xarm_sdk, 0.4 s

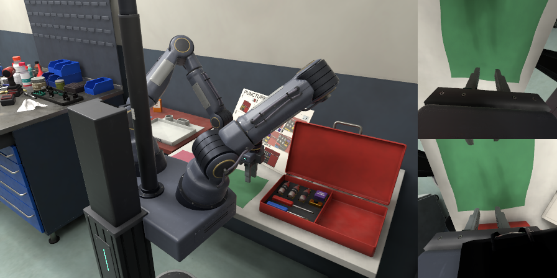R 338 -148 75, -1 0 -100, 100 8 -1, 35. L 332 -11 57, 0 -1 -100, -99 -10 0, 34. Base. Camera -520 -688 741, 67 59 -45, 65 -76 -2
right.set_servo_cartesian([338.3, -147.9, 74.6, -179.5, -0.1, 94.3])
right.set_gripper_position(268)
left.set_servo_cartesian([332.1, -10.8, 56.6, -179.9, -0.3, -84.0])
left.set_gripper_position(263)
base.move(0.0, 0.0, 0.0)

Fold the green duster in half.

right.set_servo_cartesian([341.0, -140.2, 52.8, -179.9, 0.1, 94.7])
left.set_servo_cartesian([328.5, 2.5, 52.3, -180.0, -0.3, -85.6])
base.move(0.1, 0.0, 0.0)
